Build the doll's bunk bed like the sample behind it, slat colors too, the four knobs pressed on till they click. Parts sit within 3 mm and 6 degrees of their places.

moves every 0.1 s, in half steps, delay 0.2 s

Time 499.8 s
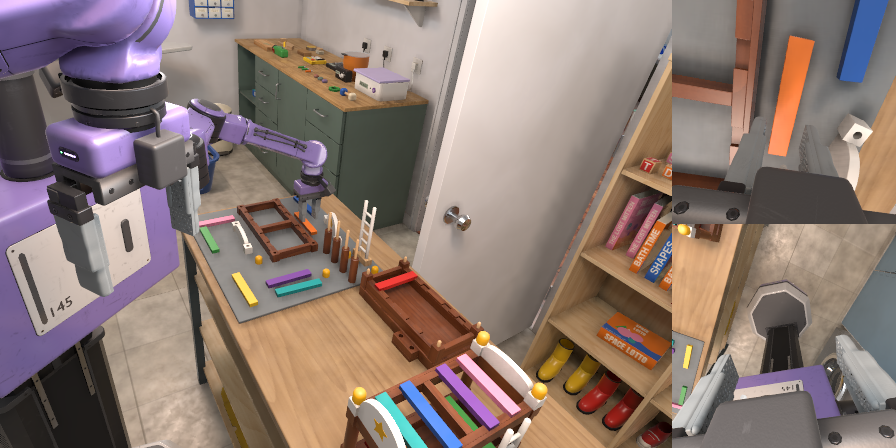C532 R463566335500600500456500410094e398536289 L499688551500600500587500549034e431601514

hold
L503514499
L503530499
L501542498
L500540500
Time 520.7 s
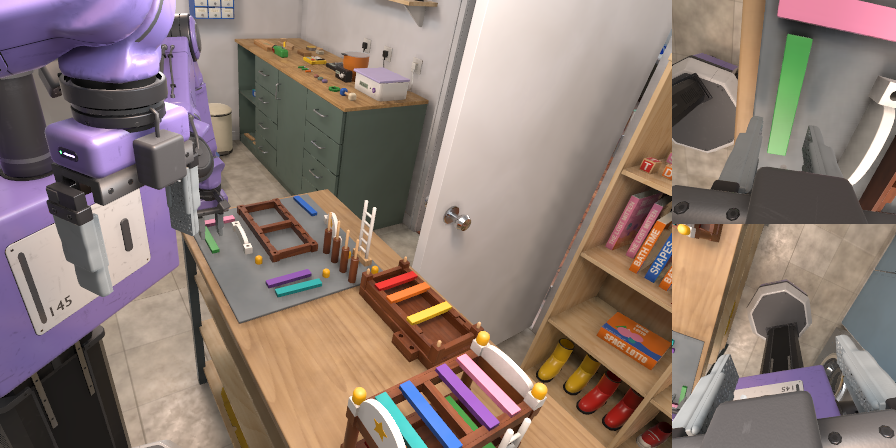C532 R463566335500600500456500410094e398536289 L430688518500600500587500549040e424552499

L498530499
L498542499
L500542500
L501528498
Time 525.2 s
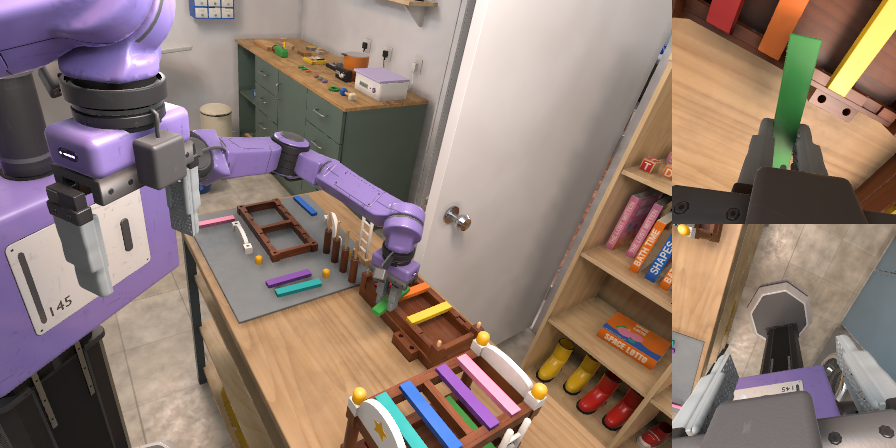C532 R463566335500600500456500410094e398536289 L550673439499600499573500432021e484609495

L626524485501532498500
L598538494501528498500
L564544500502522497500
L530534504
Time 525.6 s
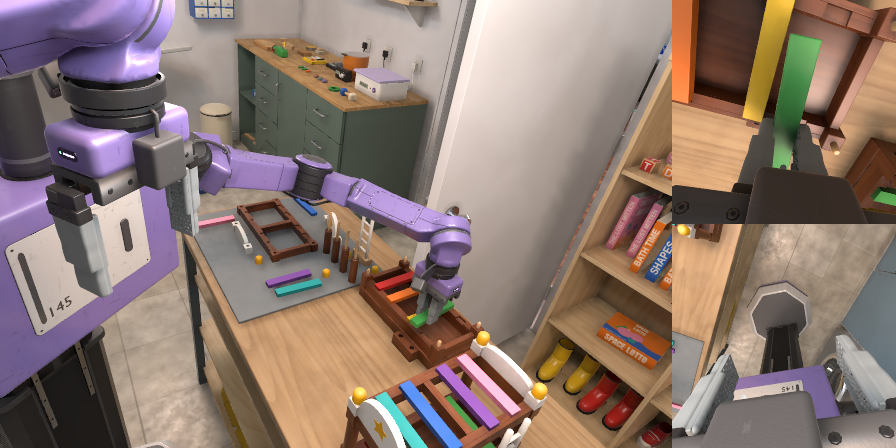C532 R463566335500600500456500410094e398536289 L573675434499600499558500418021e498614477

L510520506501506498500
hold
hold
hold
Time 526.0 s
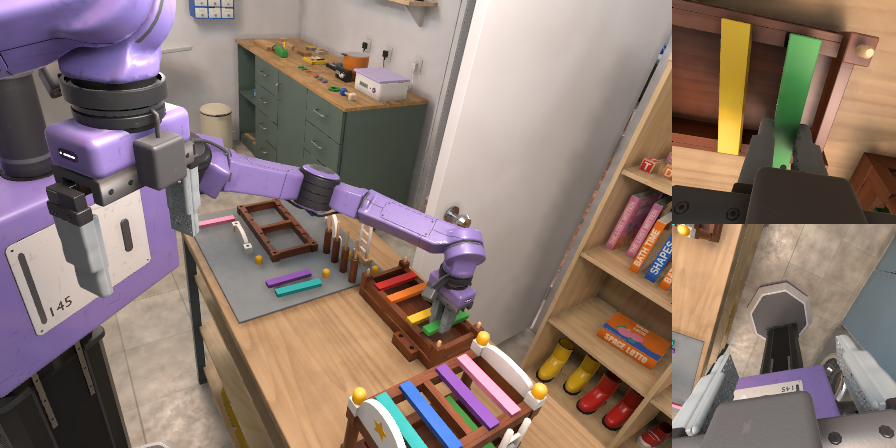C532 R463566335500600500456500410094e398536289 L579680434500600500551500414021e502616468

hold
hold
L499508502
L497516501
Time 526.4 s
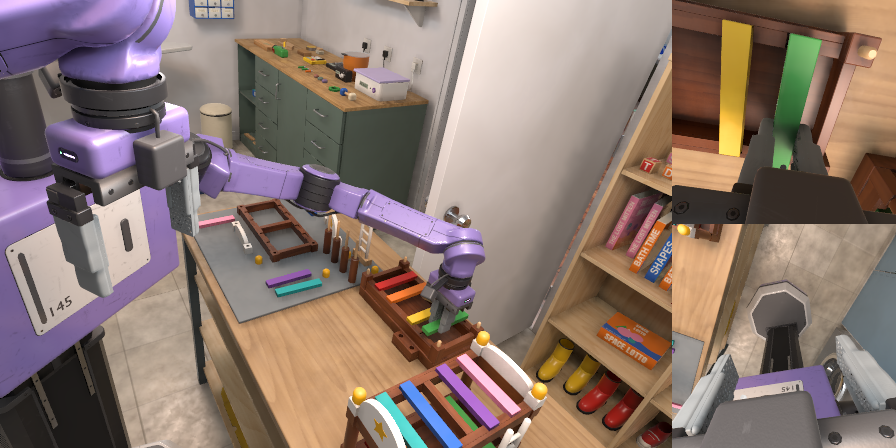C532 R463566335500600500456500410094e398536289 L578680434500600500551500414021e502616468

L498520499
L500518500
L500514500
L500512500
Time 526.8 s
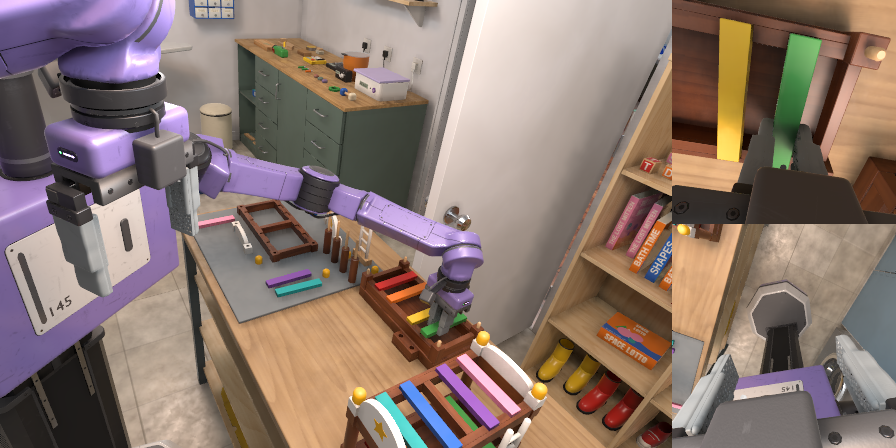C532 R463566335500600500456500410094e398536289 L578683434499600500551500414021e502616467

hold
hold
hold
hold
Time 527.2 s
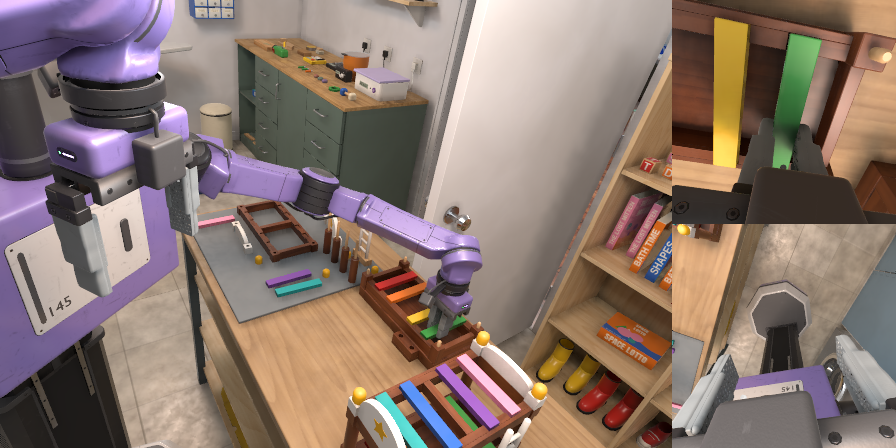C532 R463566335500600500456500410094e398536289 L578685434500600500551500414021e502617467

L500502500500500500510
hold
hold
hold
L500490500
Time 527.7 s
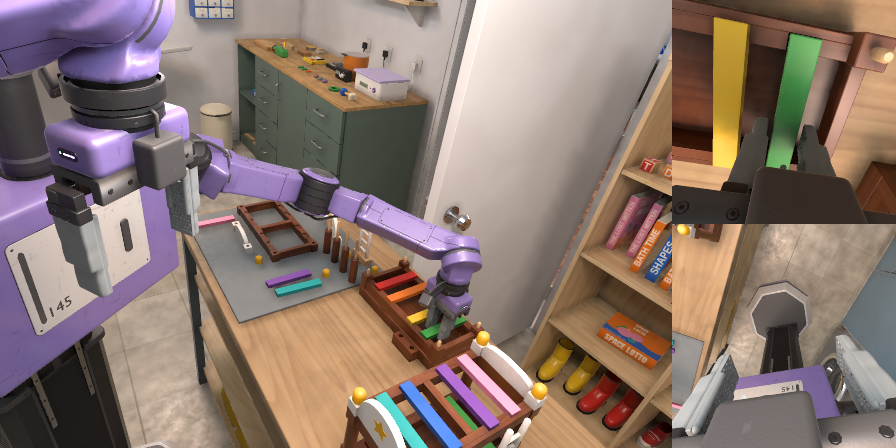C532 R463566335500600500456500410094e398536289 L578685434500600500551500414031e502617467

L500476500
L492460509499502497500
L479450525500504496500
L460446549502508492500
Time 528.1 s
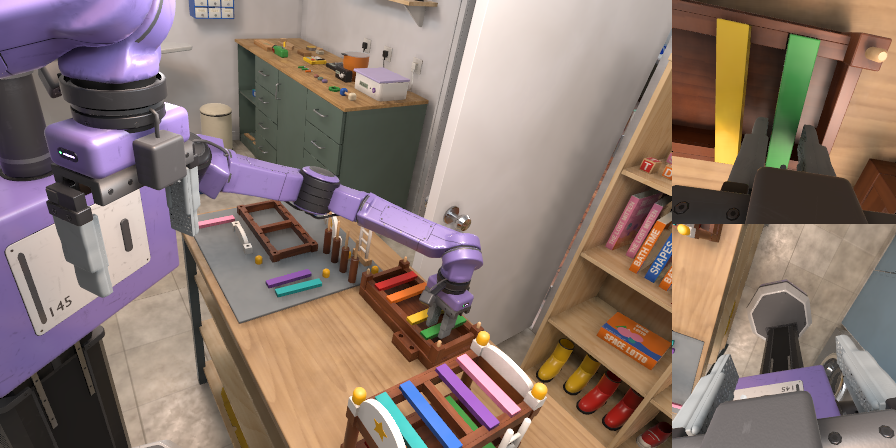C532 R463566335500600500456500410094e398536289 L578683434500600500551500414031e502617467

L444446569505510491500
L432450581505512491500
L426454587505510491500
L425456589503512490500
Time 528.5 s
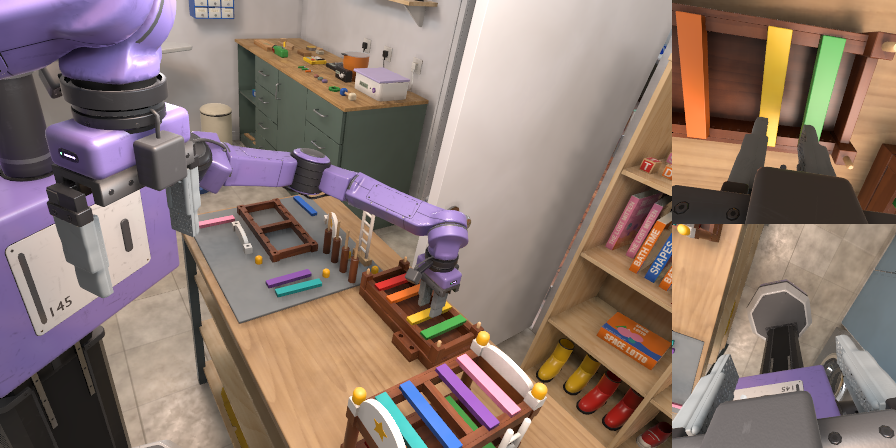C532 R463566335500600500456500410094e398536289 L571673443505600502547499412031e497612480

L425458589503512490500
L425460589505512491500
L424462590505512491500
L424466590506512490500
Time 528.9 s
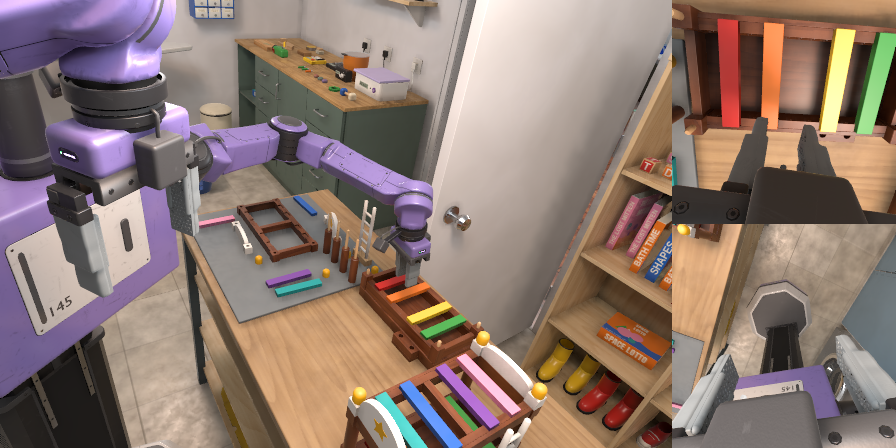C532 R463566335500600500456500410094e398536289 L559665458512599504540498408031e483601498

L423466592504512489500
L424470590503512490500e394414527
L424474590505510491500
L436486578504510493500
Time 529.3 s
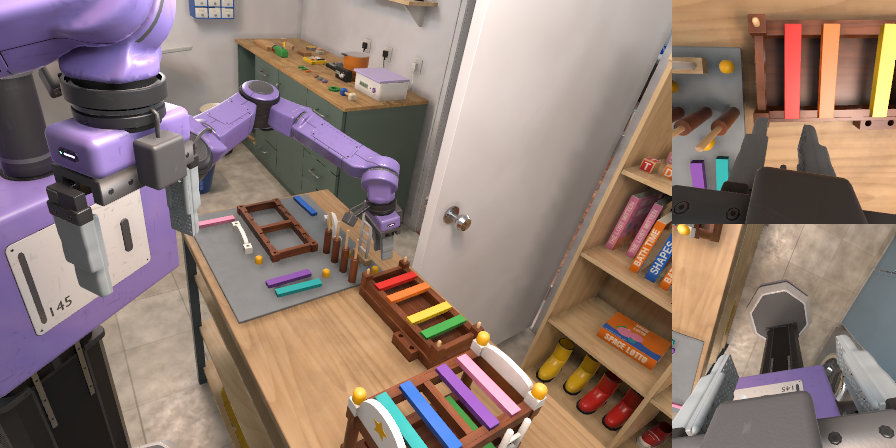C532 R463566335500600500456500410094e398536289 L545659474520598506533499406031e465586508

L452500558503508495500
L474508533502504497500
L488508514501502498500
hold
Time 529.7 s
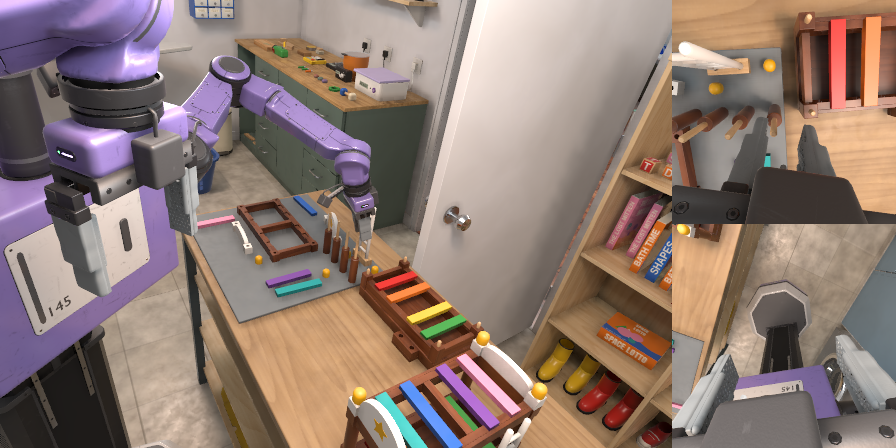C532 R463566335500600500456500410094e398536289 L535657487524597506528499404031e448574511

L500500500
hold
hold
L500512500
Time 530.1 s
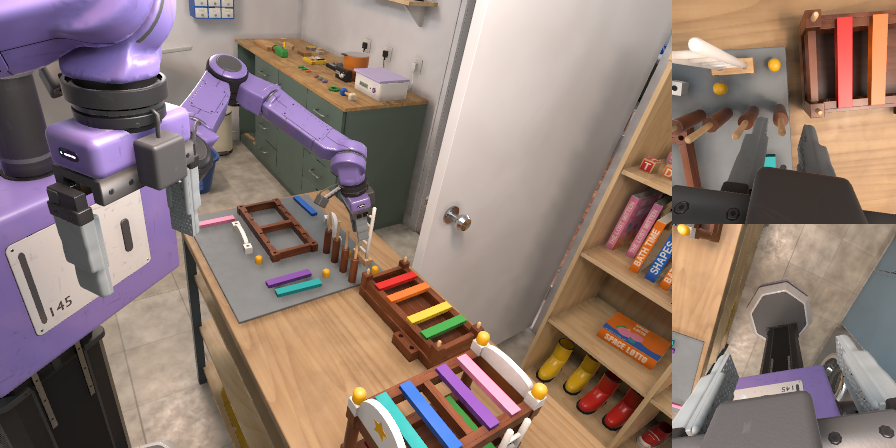C532 R463566335500600500456500410094e398536289 L534658488525597507527500404031e446574511

L500524500
L500542500
L500550500
L498556499
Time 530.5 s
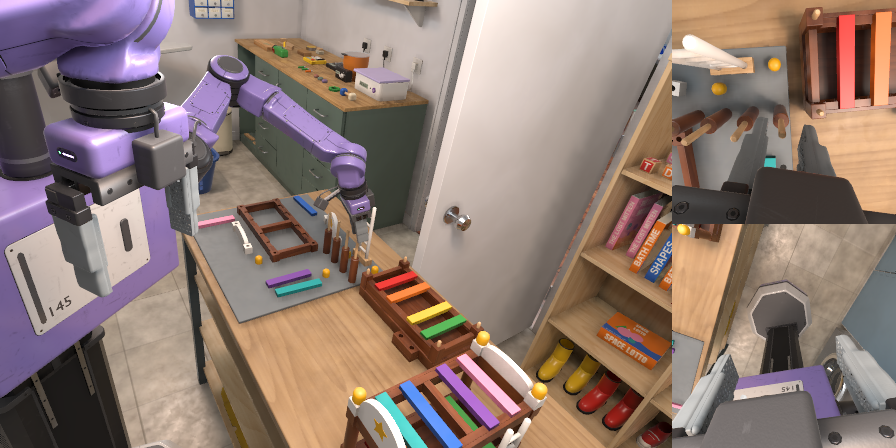C532 R463566335500600500456500410094e398536289 L534660488525597507527500404031e447574511

L498556499
L500548500
L500538500e520506498
L500522500
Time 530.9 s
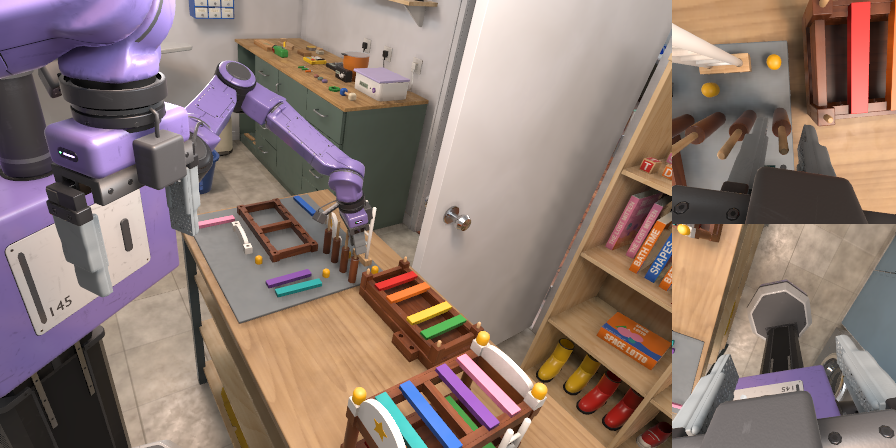C532 R463566335500600500456500410094e398536289 L534670488525597507527500404031e450577511

hold
hold
L498500499500500500469
hold
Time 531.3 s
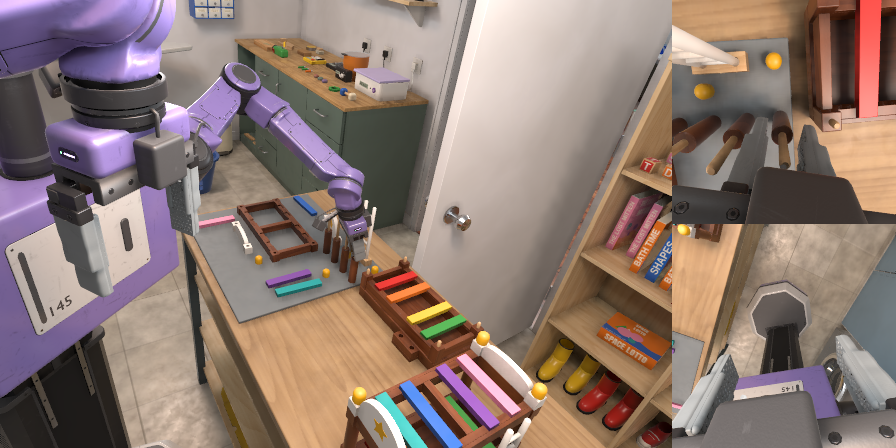C532 R463566335500600500456500410094e398536289 L534674488525597507527500404031e453578511

hold
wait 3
L500494500
L500484500
L500468500
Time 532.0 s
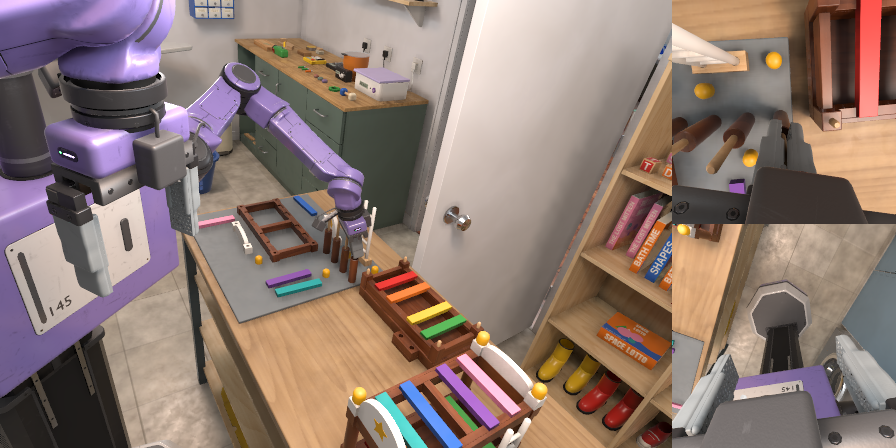C532 R463566335500600500456500410094e398536289 L534674488525597507527500404007e453578511

L504454500
L520434505
L545420510
L577420510
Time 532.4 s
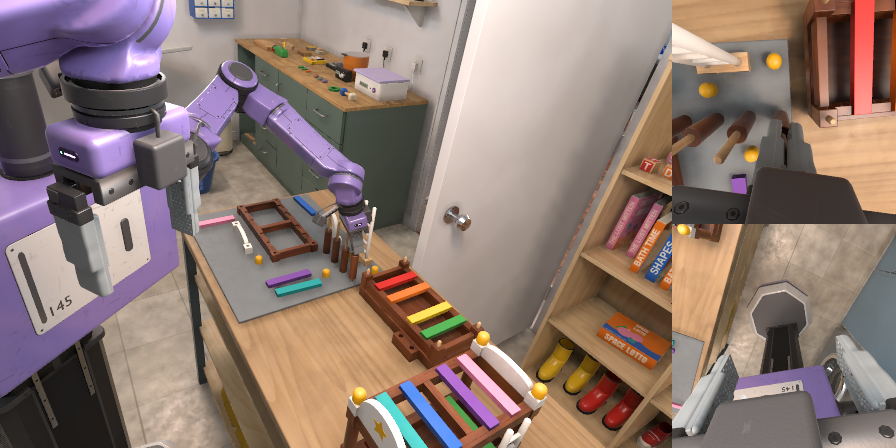C532 R463566335500600500456500410094e398536289 L534670488525597507527500404007e451577511

L602434504
L614450478500502500500
L612462450
L598474418
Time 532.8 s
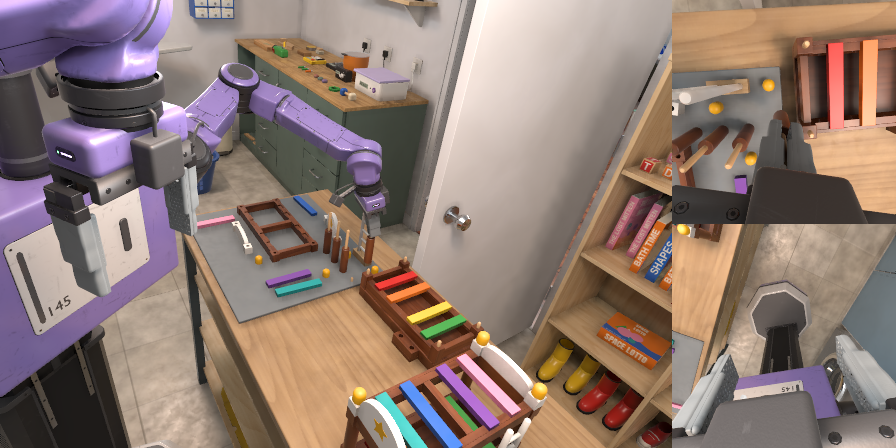C532 R463566335500600500456500410094e398536289 L545656490525597506527500404007e455579511

L584482399
L577490387
L578492386
L583496389501502498500
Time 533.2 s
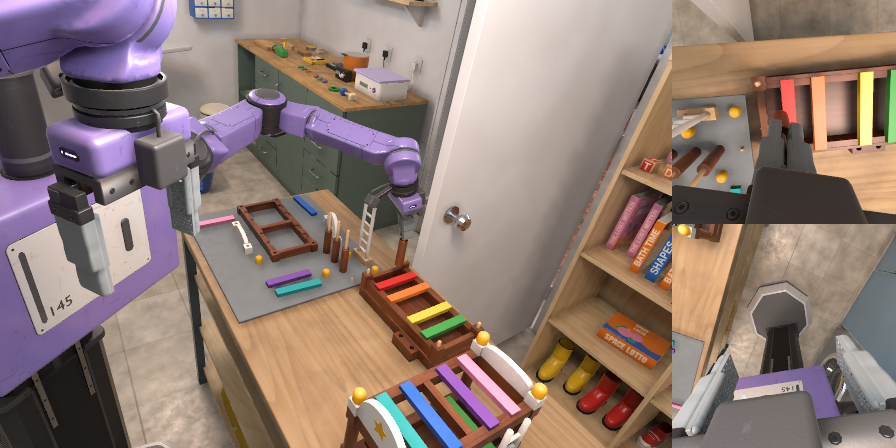C532 R463566335500600500456500410094e398536289 L563651478524597506526500403007e472590506

L587500393e592540413
L591500398e589520402
L597498404e586510388
L602496409e582506372
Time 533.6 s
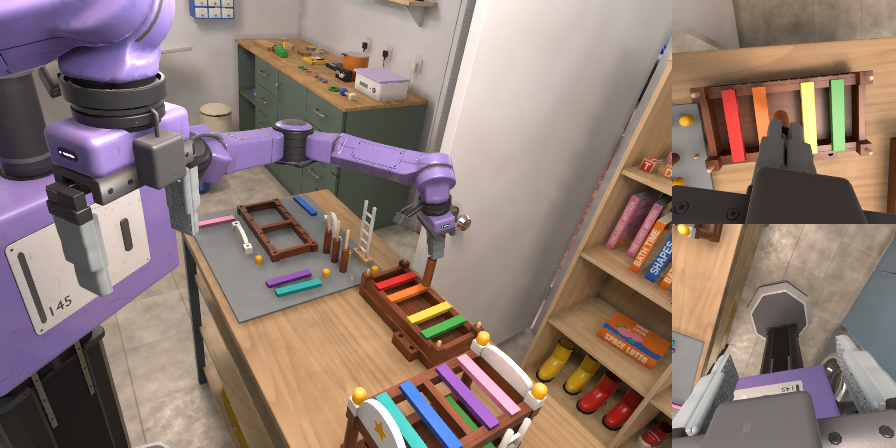C532 R463566335500600500456500410094e398536289 L578650458524597506526500403007e489602493

L600500415
L583502433501502498500
L562500453e537474397
L535498476e514476444
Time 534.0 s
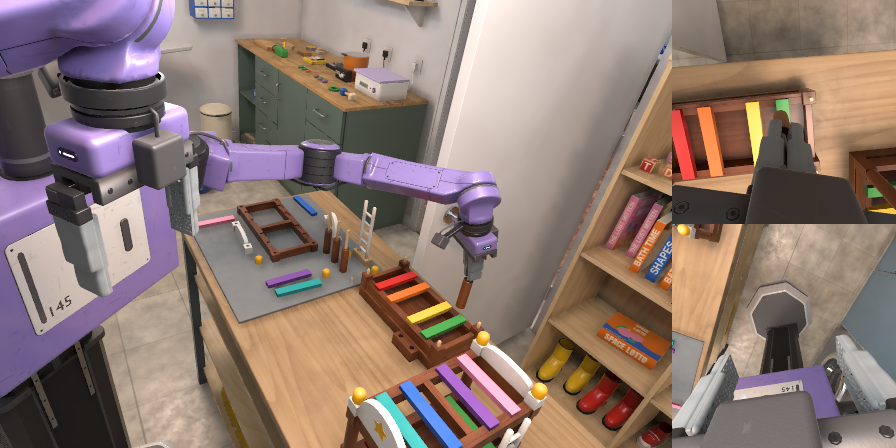C532 R463566335500600500456500410094e398536289 L595650441524597506525500403007e504603470

hold
hold
hold
hold
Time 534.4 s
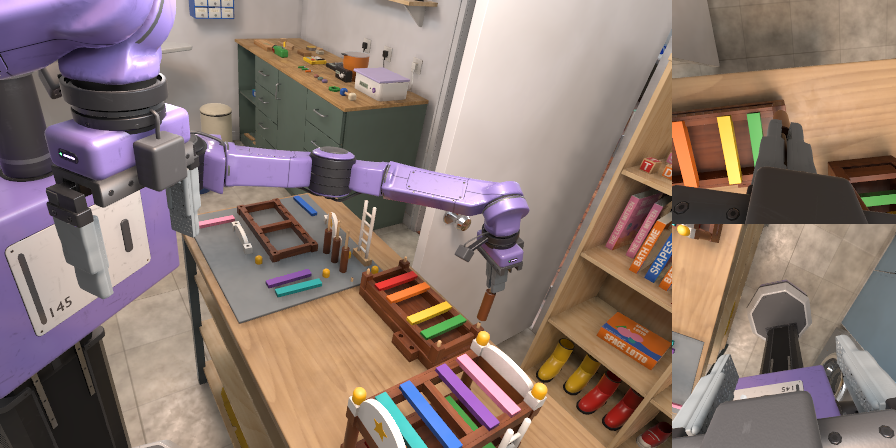C532 R463566335500600500456500410094e398536289 L603650435525597506525500403007e509599456

L502500501
hold
L500506500
L500518500499500502500e501494494
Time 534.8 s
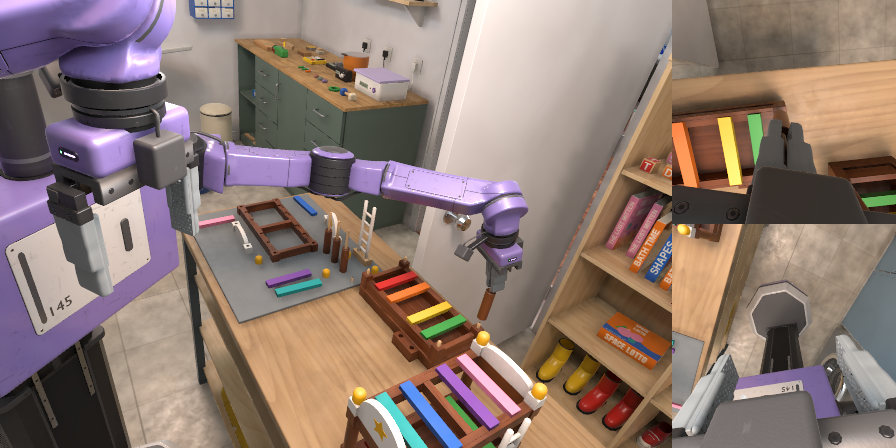C532 R463566335500600500456500410094e398536289 L603650435525597506524500403007e509599456

L500526500498500503500e502494489
L502522501
L500518500
L499520502
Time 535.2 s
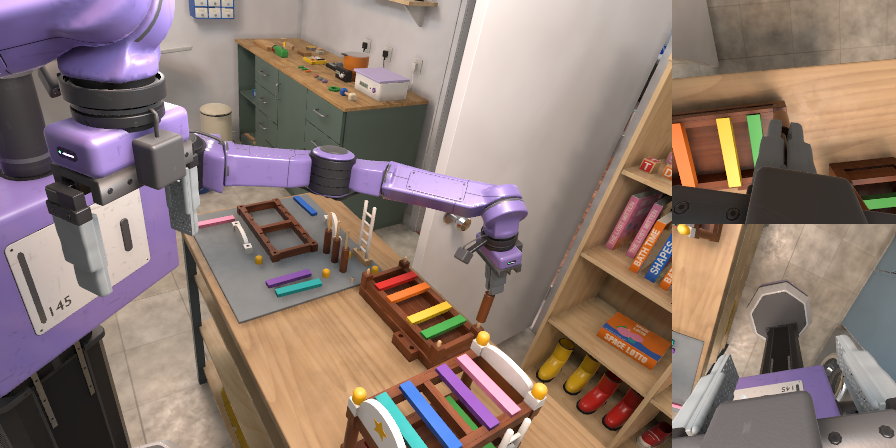C532 R463566335500600500456500410094e398536289 L603652435524597506525500403007e509598455

L500520500
L500518500
L500512500
hold
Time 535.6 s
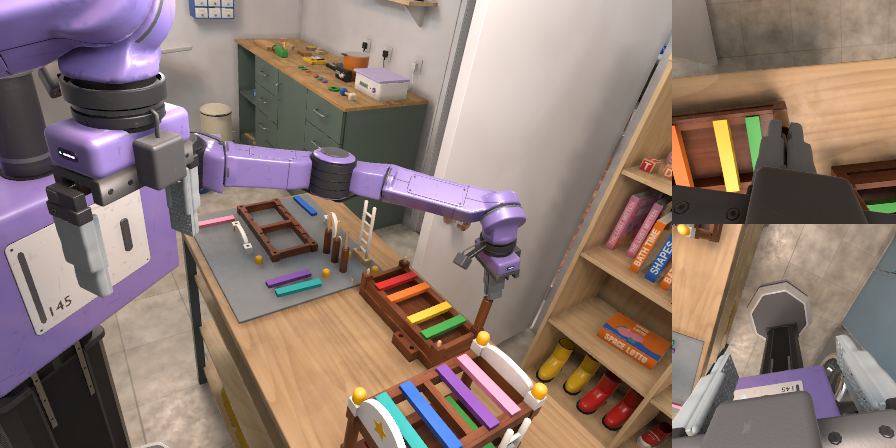C532 R463566335500600500456500410094e398536289 L603656435523597506524500403007e510599454

hold
hold
L500500500500500500517
hold
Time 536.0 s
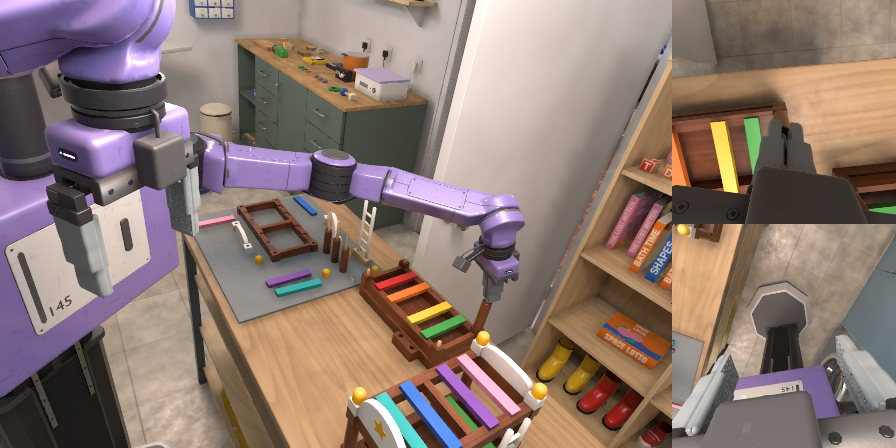C532 R463566335500600500456500410094e398536289 L603658435523597505524500403007e510600454

hold
hold
L498496499
L498480499
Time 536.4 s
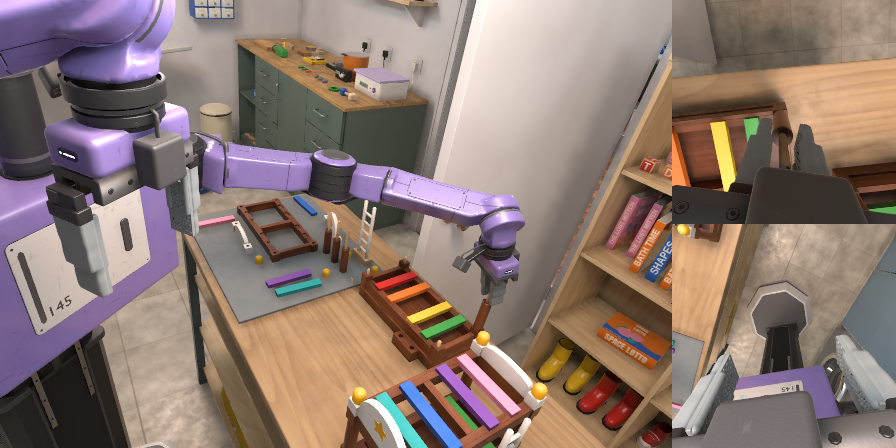C532 R463566335500600500456500410094e398536289 L603658435523597505524500403024e510600454

L500460500
L500430500e501458505
Re501500498 L496412502e498436511
L475422523499498502500e490438550
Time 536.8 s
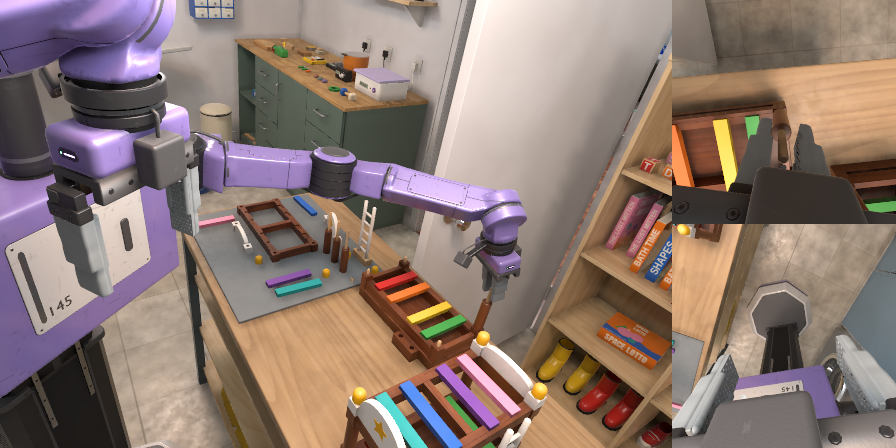C532 R463566335500600500456500410094e398536289 L603654435523597505525500403024e510599454

L451452548500494504500
L423482573499492506500
L409498588496492507508
L400506597496492507500
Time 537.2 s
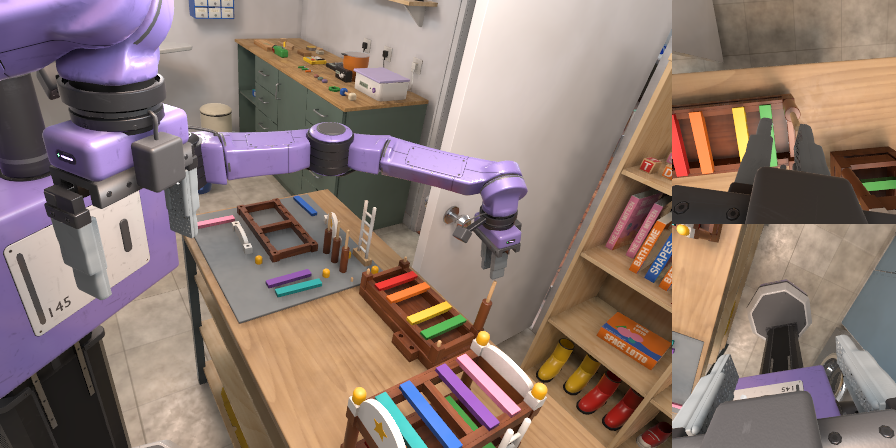C532 R463566335500600500456500410094e398536289 L599641440522597506526500404024e508589462

L398510596497490510500
L397512593497490510500
L397514593497490510500
L398516596498492508500
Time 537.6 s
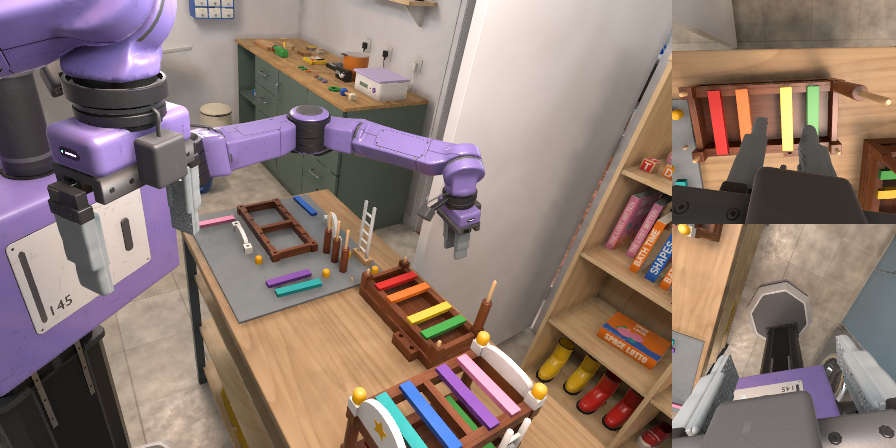C532 R463566336500600500456500410094e398536289 L581642457518598505531499405032e496589485

L398516596498490508500
L398516596498490508500
L398516596498490508500
L400516597498492508500
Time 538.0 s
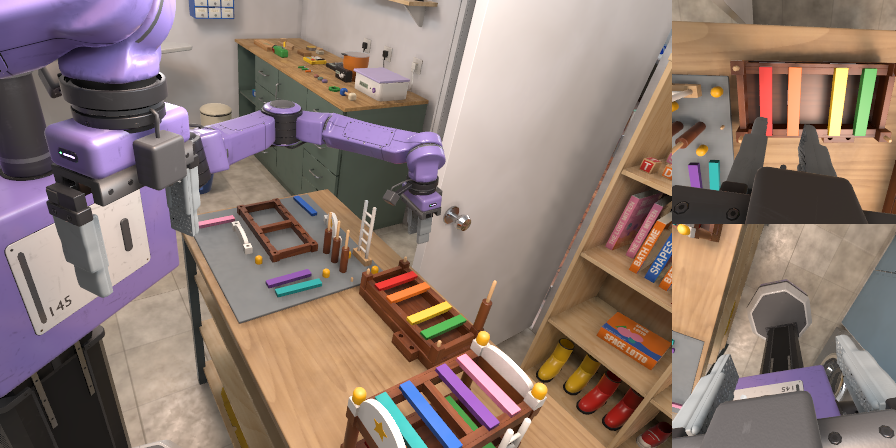C532 R463566335500600500456500410094e398536289 L563645473513599504537499407032e480592501

L400516597498492508500e401518540
L400518597498490508500
L399520599497490510500e402490526
L400522597498490508500e403468520
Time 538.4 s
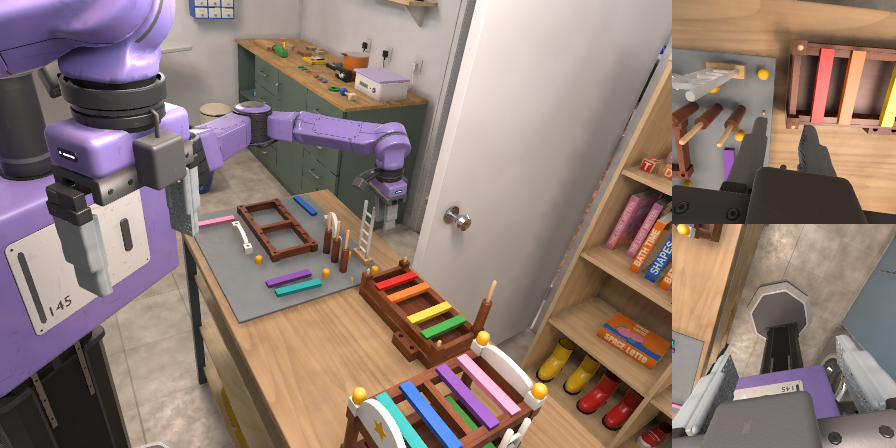C532 R463566335500600500456500410094e398536289 L546648490509600502542498409032e462598510

Re501498498 L401522595498490508500e408434511
L405524588498492508500e423410501
L411526585498492508500e443388490
L428526569499494506500e466392483
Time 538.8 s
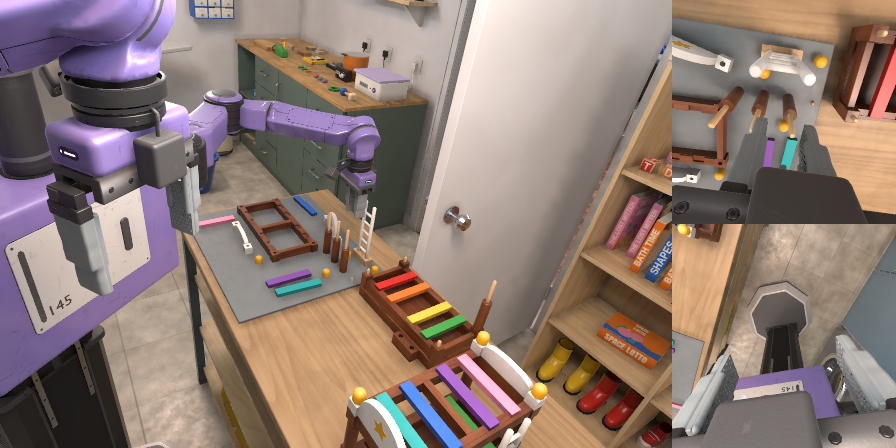C532 R463566335500600500456500410094e398536289 L528653507504600501547499412032e444593514

L448526550500494504500e494402478
L470520529e508434482
L488512514e510464490
hold
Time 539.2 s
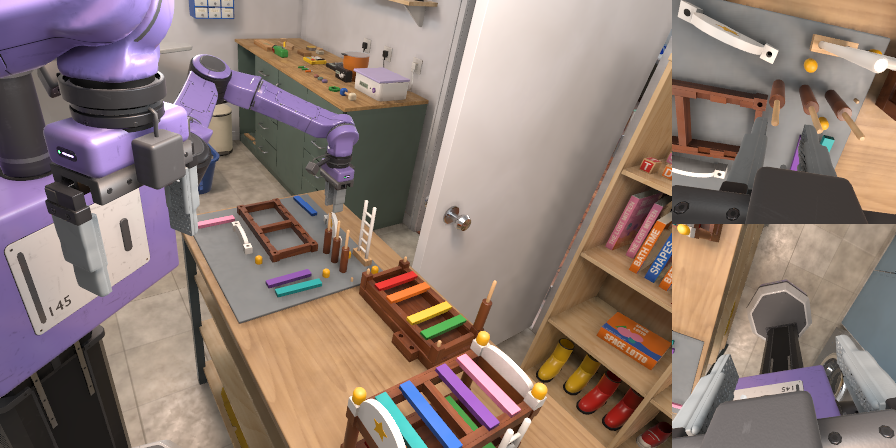C532 R463566335500600500456500410094e398536289 L516658518501600500551499414032e437575512

hold
hold
L498512499
L498524499
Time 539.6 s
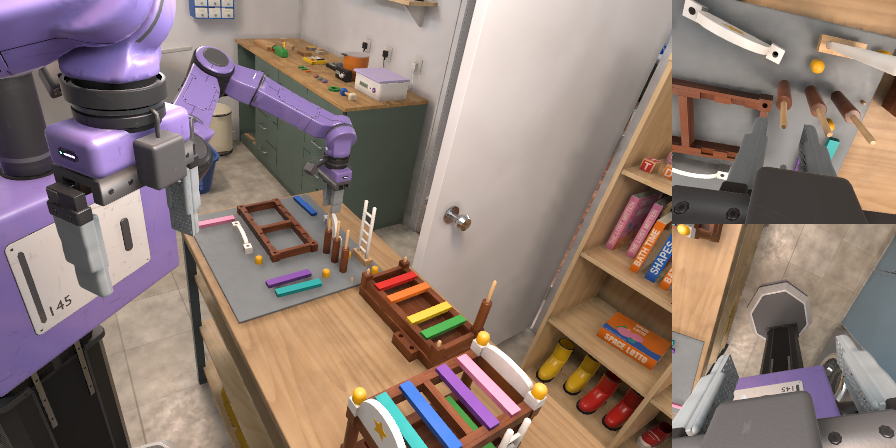C532 R463566335500600500456500410094e398536289 L515658519500600500551500414032e438570510

L498540499
L500550500
L500556500
L501556498
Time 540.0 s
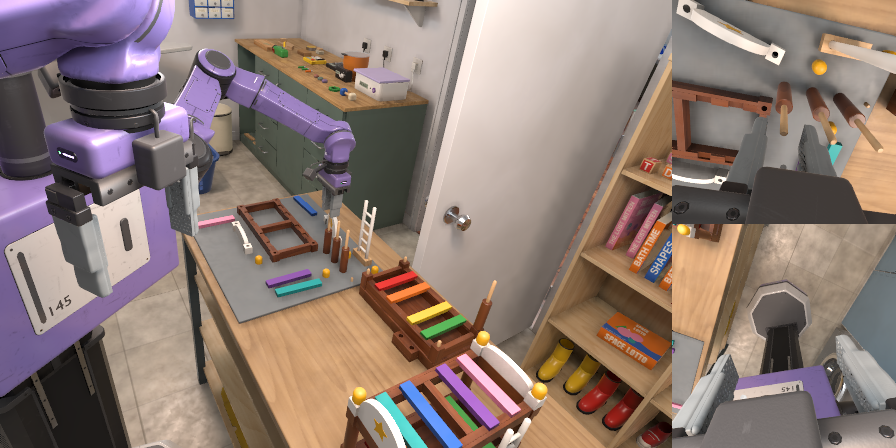C532 R463566335500600500456500410094e398536289 L515663519500600500551500414032e439572511

L500548500
L500538500
L500522500
hold
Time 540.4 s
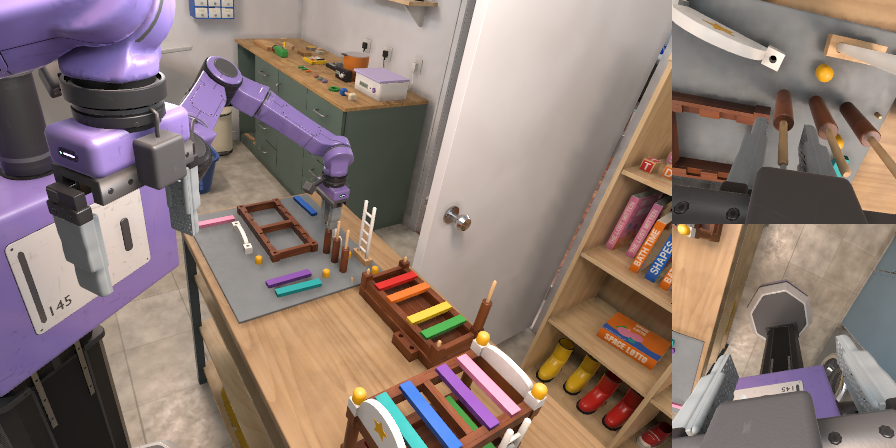C532 R463566335500600500456500410094e398536289 L515673519500600500551500414032e442576512

L498502499
L498500499500500500468
hold
hold
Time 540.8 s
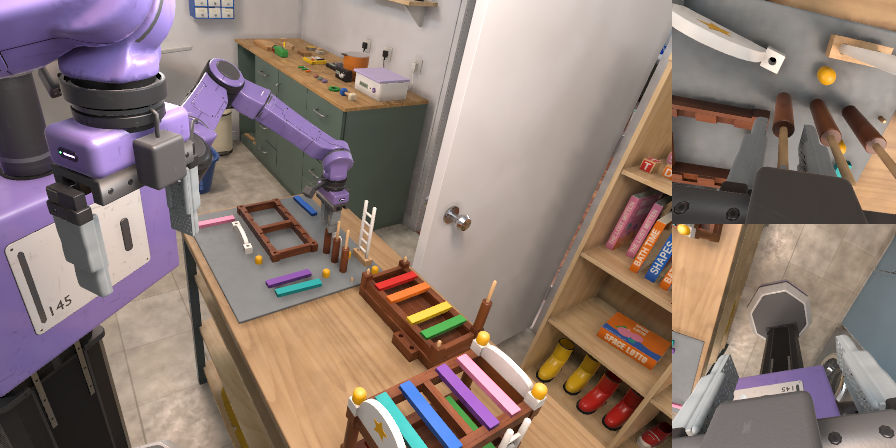C532 R463566335500600500456500410094e398536289 L515675519500600500551500414029e443577512

hold
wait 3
Le494514503
Le485524505
Le482536508
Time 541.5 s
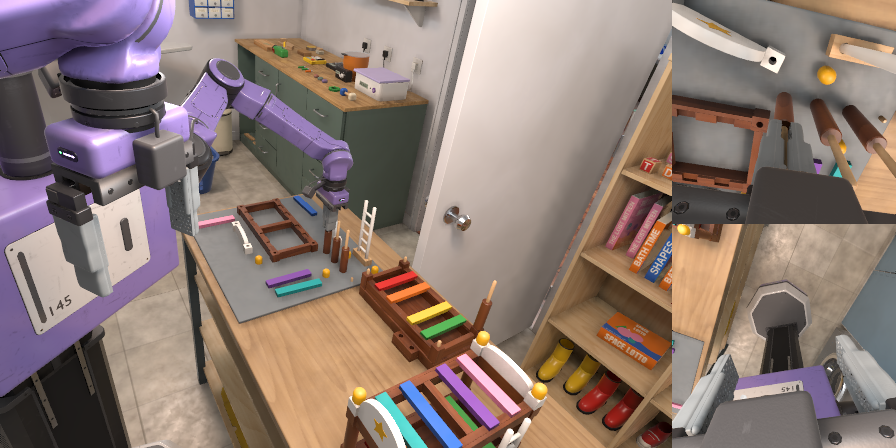C532 R463566335500600500456500410094e398536289 L515675519500600500551500414007e443577512

Le480534507
L500496500
L500488500
L500474500
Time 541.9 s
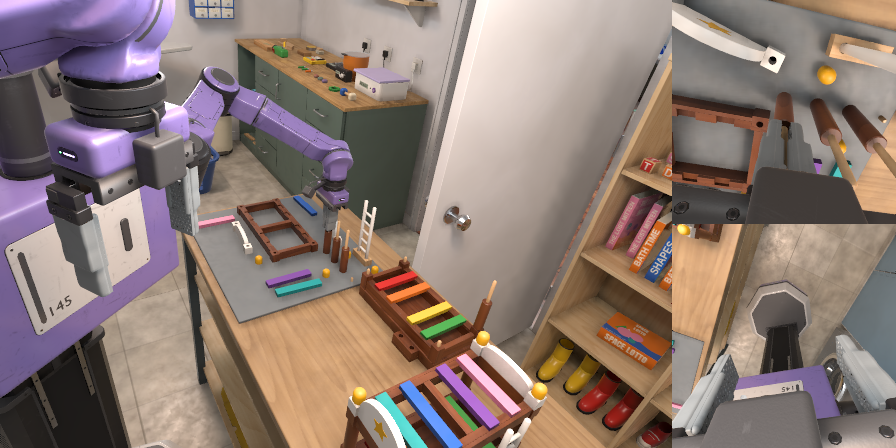C532 R463566335500600500456500410094e398536289 L515675519500600500551500414007e440582513

L500460500
L500456500
L500460500
L505462503503494502500
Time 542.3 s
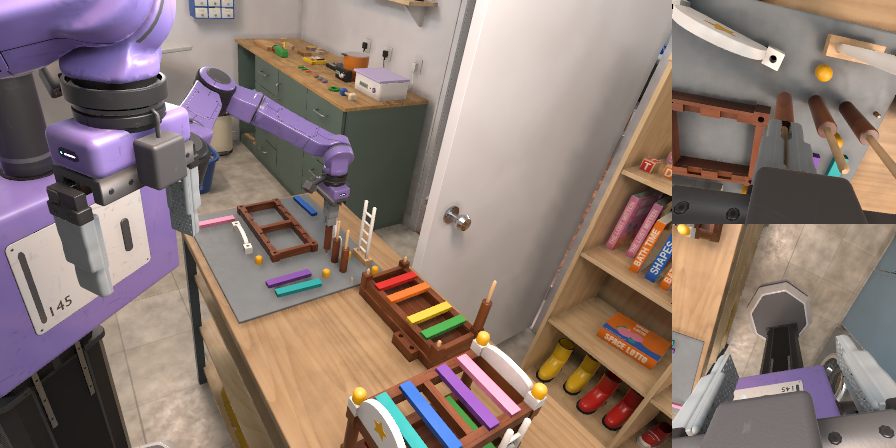C532 R463566335500600500456500410094e398536289 L515670519500600500551500414007e438582513

L514456508504486505500
L532440512505482507500
L554424511505486507500
L568420486506492506500
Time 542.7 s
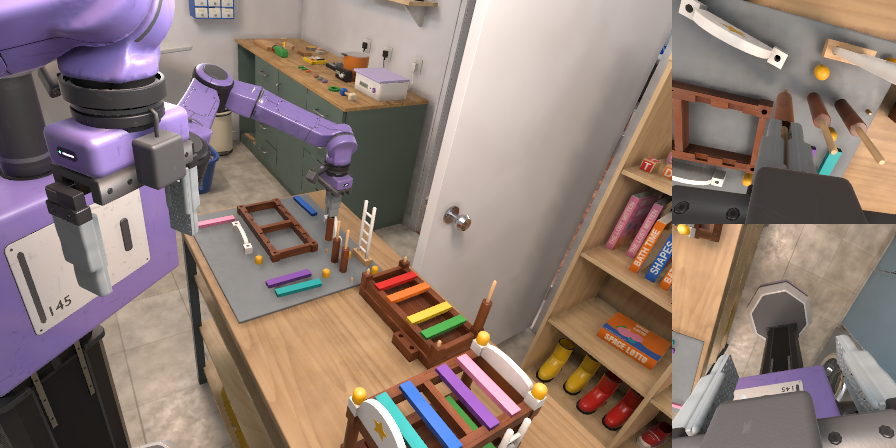C532 R463566335500600500456500410094e398536289 L516662520499600501555502417007e437580513

L571430453504496505500
L570452423502502504500
L569472406502506504500
L571492402503508502500
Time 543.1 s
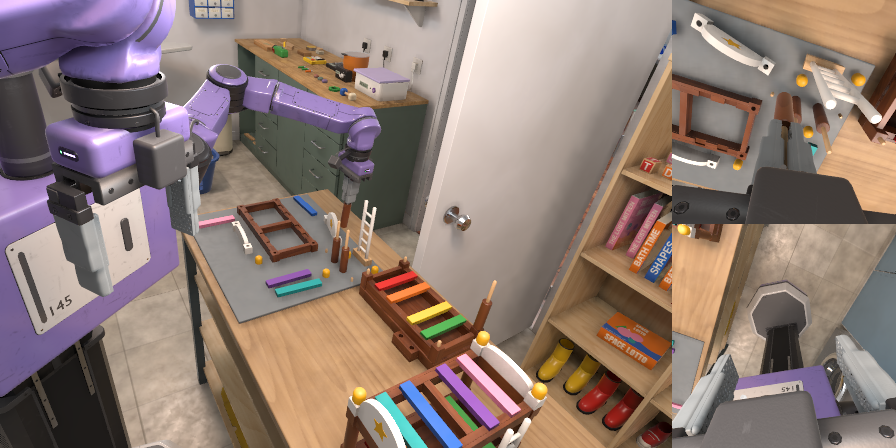C532 R463566335500600500456500410094e398536289 L527649517495600504559506420007e446579512

L577504404502510501500
L589512415498510499500
L598512427497510498500
L584510451498506496500
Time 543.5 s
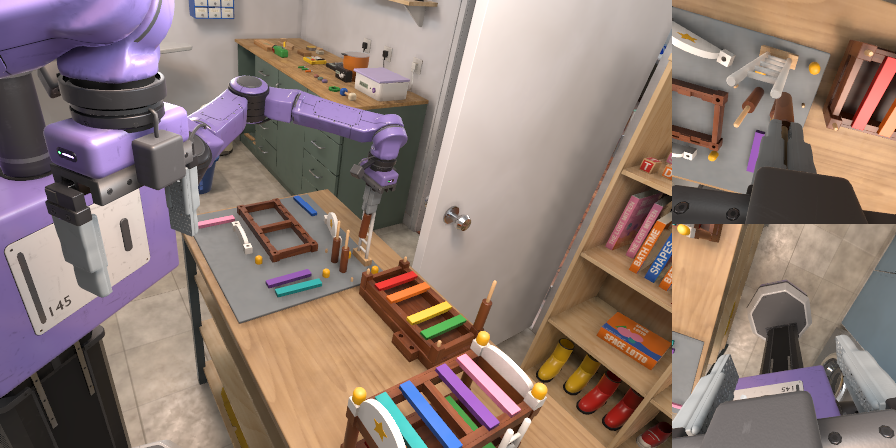C532 R463566335500600500456500410094e398536289 L540648499493600506555509417007e460584510

L556506475498504496500
L531502495
L520498502498502496500
L517498503
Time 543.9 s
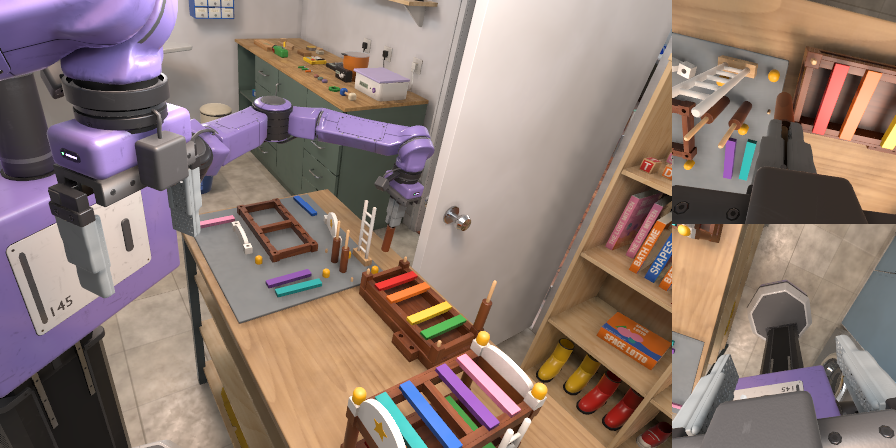C532 R464566335500600500456500410094e398536289 L554650491494600504552506415007e474592505

L520500502499500497500
L521502500499500497500
L521504500
L519502499498500496500
